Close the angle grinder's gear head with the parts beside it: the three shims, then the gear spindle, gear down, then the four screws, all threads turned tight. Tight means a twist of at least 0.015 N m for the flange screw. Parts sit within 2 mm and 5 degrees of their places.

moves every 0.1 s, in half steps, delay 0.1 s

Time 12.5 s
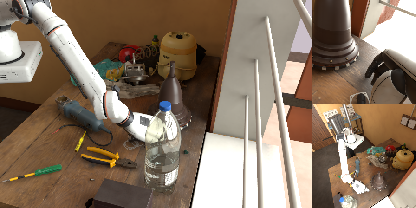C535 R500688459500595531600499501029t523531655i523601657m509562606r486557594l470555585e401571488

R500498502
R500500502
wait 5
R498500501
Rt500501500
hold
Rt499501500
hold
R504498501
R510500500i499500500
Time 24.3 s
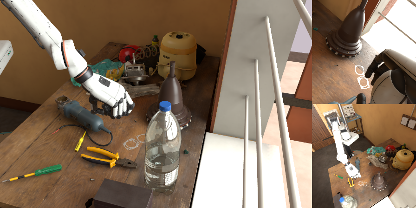C535 R467662464499600506599501485028t523532655i523601656m509562605r486557593l470555585e359544505

R526502502495532497500
R524502502497528497500
R522504501498526500500
R520504501500524500500
R520502501500524498500
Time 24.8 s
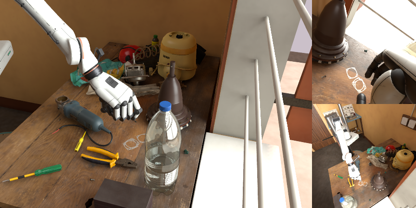C535 R474663464502600506591501459028t523532655i523601656m509562605r486557593l470555585e362546509

R521502499499524498500
R520504501501524496500
R520506501503526497500
R521502499503528497500
R523504499501530496500
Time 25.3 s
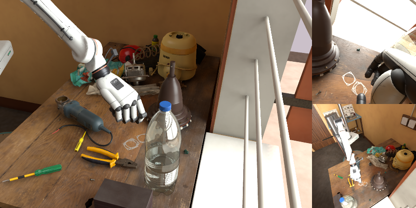C535 R481665463506599508578500438028t523532655i523601656m509562605r486557593l470555585e366549511

R525506500501532496500
R527508498503536495500
R531516497504540493500
R533524499502540492500
R522540501499530496500
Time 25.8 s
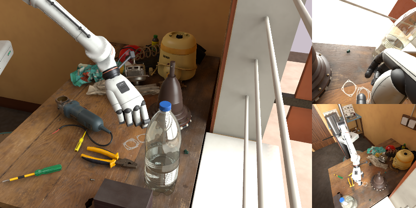C535 R490669463515598509552500415028t523532655i523601656m509562605r486557593l470555585e373558514

R510550502499516498500
R502536500
R500510500
hold
hold
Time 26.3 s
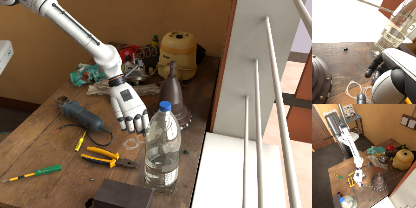C535 R492676463516598508546500411028t523532655i523601656m509562605r486557593l470555585e376563514

hold
hold
hold
R498500500
hold
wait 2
